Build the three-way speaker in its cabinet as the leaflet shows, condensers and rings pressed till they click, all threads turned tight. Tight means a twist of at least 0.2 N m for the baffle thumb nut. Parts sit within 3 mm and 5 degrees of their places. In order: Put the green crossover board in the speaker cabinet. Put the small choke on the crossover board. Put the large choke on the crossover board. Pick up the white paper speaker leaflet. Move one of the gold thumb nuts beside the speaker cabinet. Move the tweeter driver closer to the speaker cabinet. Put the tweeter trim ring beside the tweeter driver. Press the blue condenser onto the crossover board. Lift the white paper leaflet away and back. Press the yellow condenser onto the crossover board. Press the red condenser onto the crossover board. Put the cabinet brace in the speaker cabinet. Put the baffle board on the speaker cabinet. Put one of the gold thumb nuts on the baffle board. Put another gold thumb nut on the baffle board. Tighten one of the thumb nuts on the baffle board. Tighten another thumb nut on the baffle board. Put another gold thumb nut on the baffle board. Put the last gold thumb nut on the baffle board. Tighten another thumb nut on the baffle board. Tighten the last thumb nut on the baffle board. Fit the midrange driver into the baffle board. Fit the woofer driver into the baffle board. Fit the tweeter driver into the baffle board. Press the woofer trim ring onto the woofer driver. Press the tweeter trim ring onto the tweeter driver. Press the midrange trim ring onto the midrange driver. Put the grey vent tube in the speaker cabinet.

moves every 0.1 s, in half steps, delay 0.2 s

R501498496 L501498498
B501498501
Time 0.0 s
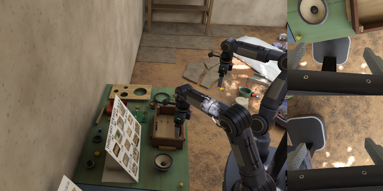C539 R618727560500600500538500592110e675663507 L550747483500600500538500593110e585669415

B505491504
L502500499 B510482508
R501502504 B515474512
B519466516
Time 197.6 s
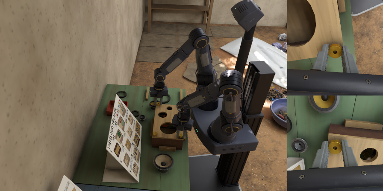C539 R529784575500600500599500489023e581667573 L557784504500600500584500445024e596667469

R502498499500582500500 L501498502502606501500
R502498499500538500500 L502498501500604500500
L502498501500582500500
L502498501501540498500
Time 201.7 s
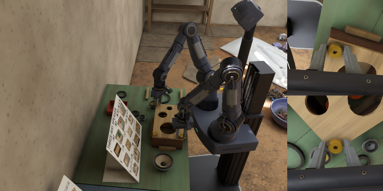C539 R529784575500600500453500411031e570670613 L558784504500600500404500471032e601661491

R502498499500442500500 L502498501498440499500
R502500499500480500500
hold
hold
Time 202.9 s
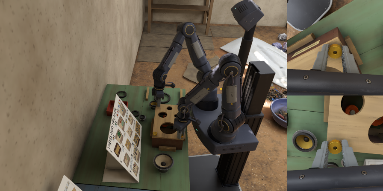C539 R529784575500600500507500400024e569671615 L558784504501600500435500424024e601661496

R502498501499582502500 L502498501500582500500
R502498501500602500500e509488475 L502498501500602500500
R502498501500602500500 L502498501500604500500
R502498501500602500500 L502498501500604500500
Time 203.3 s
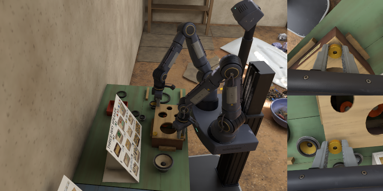C539 R529784575500600500466500406024e571670612 L558784504500600500409500458024e601661491

R502498501500604500500 L502498501500604500500
R502498501500606500500 L502498501500606500500
R502498501500602500500 L502498501501604498500
R502498501500604500500 L502498501501606498500
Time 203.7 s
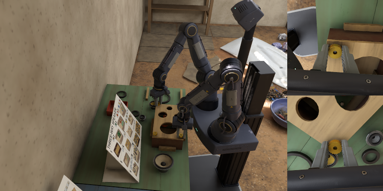C539 R529784575500600500410500457024e572668607 L558784504500600500406500534024e599662485

R504498501500602500500 L502498501500604500500
R504498501500604500500 L502498501500604500500
R504498501500602500500 L502498501500602500500
R504498501500604500500e509494467 L502498501500606500500
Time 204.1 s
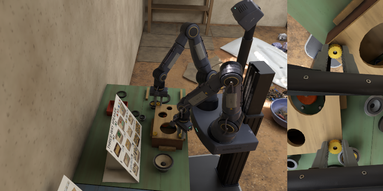C539 R529784575500600500405500532024e574667603 L557784504500600500458500591024e598663480

R504498501500606500500 L502498501500608500500
R504498501500606500500 L502498501501606498500
R504498501500604500500 L502498501501606498500
R504498501500602500500 L502498501502606501500
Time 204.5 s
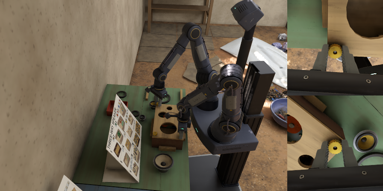C539 R529784575500600500456500590024e576665596 L557784504500600500536500593024e597664476

R504498501500602500500 L502498501502604501500
R504498499500602500500 L502498501500602500500
R504498499500604500500 L502498501500604500500
R504498499500602500500e511502453 L502498501502604501500
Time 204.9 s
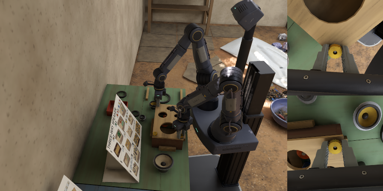C539 R529784575500600500533500595024e578665589 L558784504500600500592500539024e597665473

R504498499500604500500 L502498501502606501500
R504498499500604500500 L502498501500606500500
R504498499500602500500 L502498501500604500500
R504498499500602500500 L502498501500604500500
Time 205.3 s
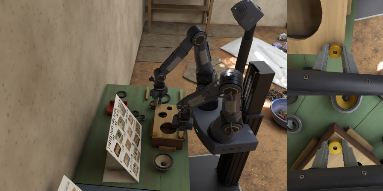C539 R529784575500600500590500544024e580666579 L558784504500600500593500463024e596667469

R504498499500604500500 L502498501500606500500
R504498499500602500500 L502498501500604500500
R502498499500596500500 L502496501500596500500
R502498499500558500500 L502496501500560500500
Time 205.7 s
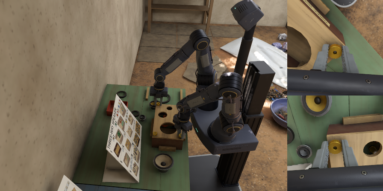C539 R529784575500600500595500468024e582668568 L558784504500600500538500407024e595668466

R502498499500522500500
hold
L502496501500500500500
hold
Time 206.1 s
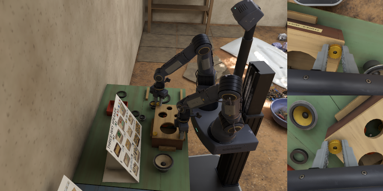C539 R529784575500600500577500436024e583669564 L558784504500600500502500400024e595669465

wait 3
L501496502
L501494502
hold
hold
R502498499500498500510 L501494502500500500510
R502498499500498500508 L501494502500500500508
hold
hold
R502498501 L502496501
